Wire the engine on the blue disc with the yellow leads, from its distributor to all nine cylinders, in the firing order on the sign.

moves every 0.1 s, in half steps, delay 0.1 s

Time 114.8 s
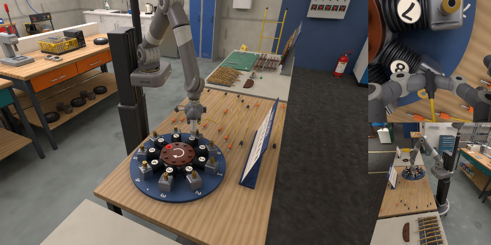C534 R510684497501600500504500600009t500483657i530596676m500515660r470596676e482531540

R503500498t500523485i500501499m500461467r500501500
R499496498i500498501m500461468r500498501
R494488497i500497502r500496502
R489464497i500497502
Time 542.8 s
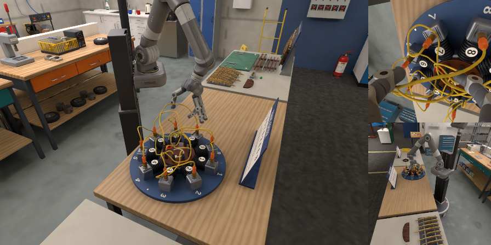C534 R490649498458590490584534457081t500446677i530625657m500551678r470624657e474518561

R407448480517504515500t500501499
R410444483517506515500
R419434492514506512500
R433422501510502510500
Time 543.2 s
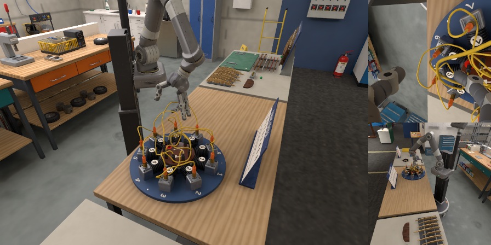C534 R470636495450586502579547460080t500447676i530625657m500551678r470624657e467515561

R448410515505502507500
R461402523
R480402526498500502500
R500410522496498501500
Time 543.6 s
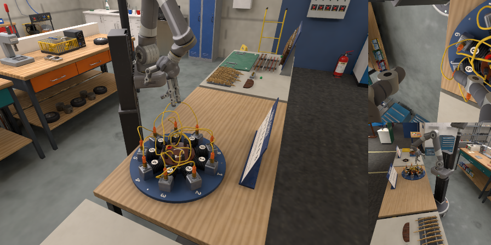C534 R461615499448585503578549460080t500447676i530625657m500551678r470624657e454510572

R532444523489496498500
R568498527483494493500
R588536529476490490500
R592548529474490488500
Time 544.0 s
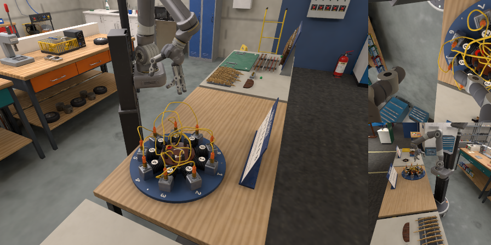C534 R474612504453587490582539459080t500447676i530625657m500551678r470624657e449508579

R591550531475492486500
R591552531475492484500
R590554529473492484500
R590554529473492484500
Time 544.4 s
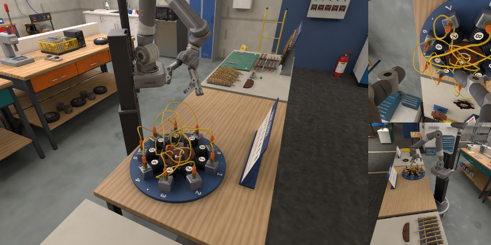C534 R494624510462588470587523457080t500447676i530625657m500551678r470624657e454509580

R588552529475494484500
R586552530475494484500
R578546527477494486500
R563536522484496489500
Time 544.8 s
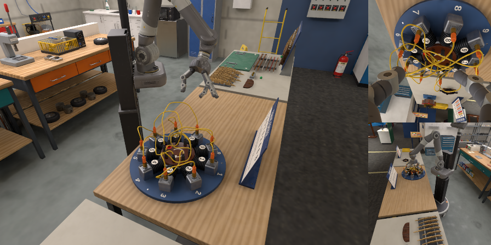C534 R512635516472583452590506458080t500447676i530625657m500551678r470624657e464511580

R539524514490498492500
R517510503
hold
R500500500
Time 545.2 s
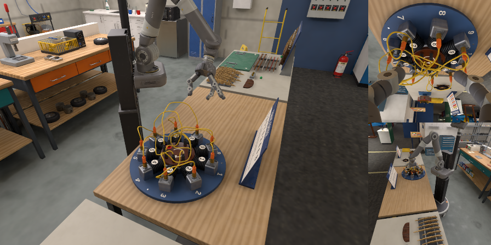C534 R518638518476582448591501458080t500447676i530625657m500551678r470624657e469512579

hold
hold
R500500500498500500500
hold
R500500500500500500500
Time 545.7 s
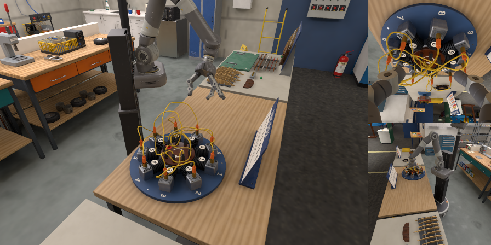C534 R518638518476582448591500458080t500447676i530625657m500551678r470624657e469512580

hold
hold
hold
hold
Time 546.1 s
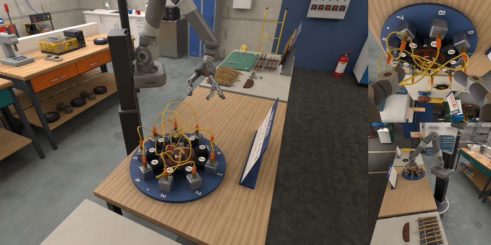C534 R518638518476582448591500458080t500447676i530625657m500551678r470624657e469512580

hold
hold
hold
hold
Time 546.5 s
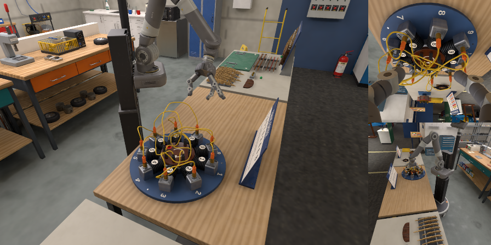C534 R518638518476582448591500458080t500447676i530625657m500551678r470624657e469512580

hold
hold
hold
hold
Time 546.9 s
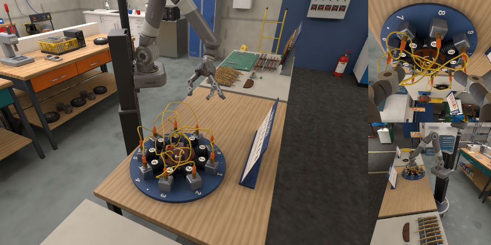C534 R518638518476582448591500458080t500447676i530625657m500551678r470624657e469512580

done
